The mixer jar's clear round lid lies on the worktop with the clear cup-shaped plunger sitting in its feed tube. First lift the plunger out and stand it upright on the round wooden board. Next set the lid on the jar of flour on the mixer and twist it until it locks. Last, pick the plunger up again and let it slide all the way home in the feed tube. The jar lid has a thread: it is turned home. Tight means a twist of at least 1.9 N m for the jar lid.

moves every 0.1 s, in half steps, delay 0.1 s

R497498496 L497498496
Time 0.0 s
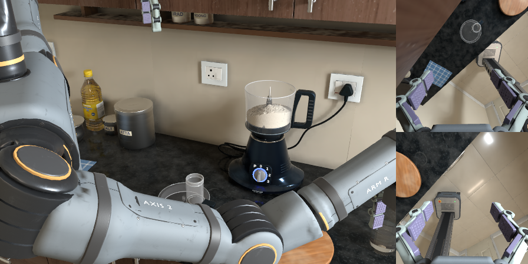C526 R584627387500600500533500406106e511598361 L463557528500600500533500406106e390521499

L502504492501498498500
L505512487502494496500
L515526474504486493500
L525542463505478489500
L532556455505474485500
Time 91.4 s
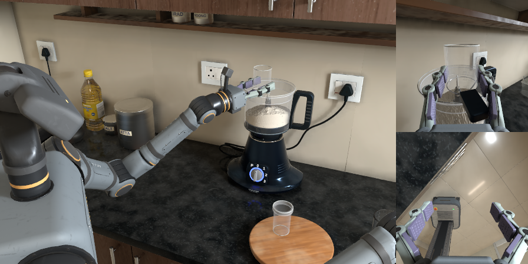C526 R583676387500600500533500406106e511647362 L544607547583487554554499416055e432659497

hold
hold
hold
hold
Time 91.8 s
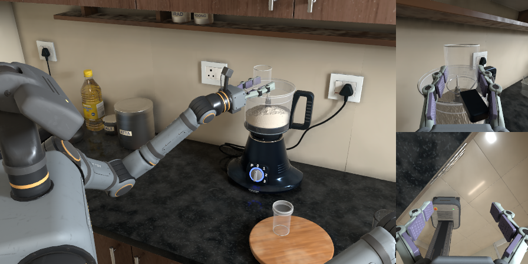C526 R583677387500600500533500406106e511647362 L544607547583486554554499416055e432659497

hold
hold
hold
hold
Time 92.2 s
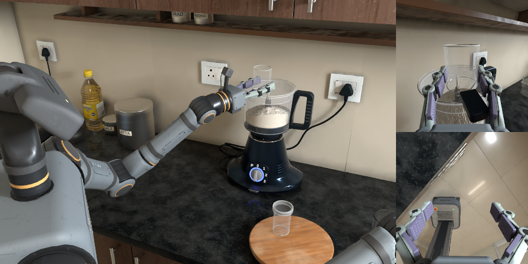C526 R583677387500600500533500406106e511647361 L544607547583486554554499416055e432659497

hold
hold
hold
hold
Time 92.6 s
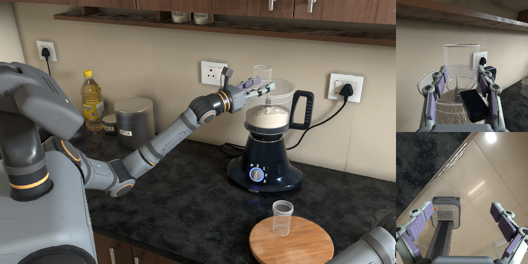C526 R583677387500600500533500406106e511647362 L544607547583486554554499416055e432659497

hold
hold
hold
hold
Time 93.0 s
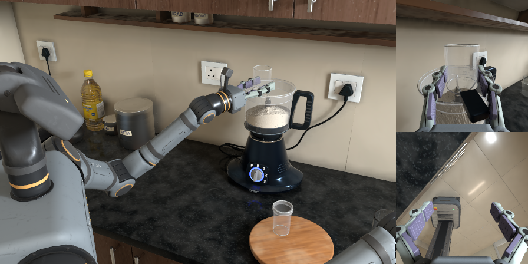C526 R583677387500600500533500406106e511647362 L544607547583486554554499416055e432659497

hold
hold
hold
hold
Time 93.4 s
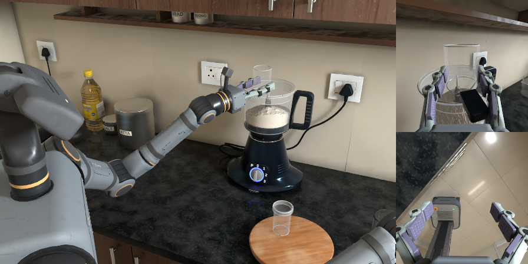C526 R583677387500600500533500406106e511647362 L544607547583486554554499416055e432659497

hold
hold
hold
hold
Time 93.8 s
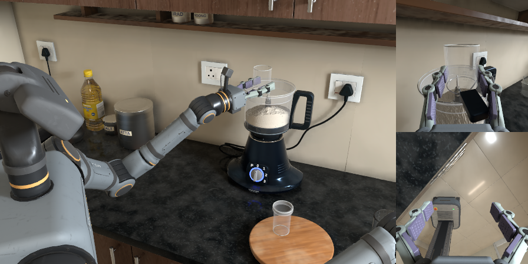C526 R583677387500600500533500406106e511647362 L544607547583486554554499416055e432659497

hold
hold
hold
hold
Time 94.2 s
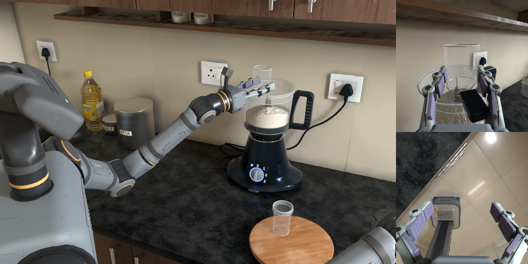C526 R583677387500600500533500406106e511647362 L544607547583486554554499416055e432659497

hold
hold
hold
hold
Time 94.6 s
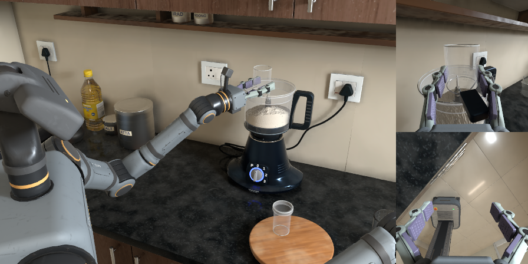C526 R583677387500600500533500406106e511647362 L544607547583486554554499416055e432659497

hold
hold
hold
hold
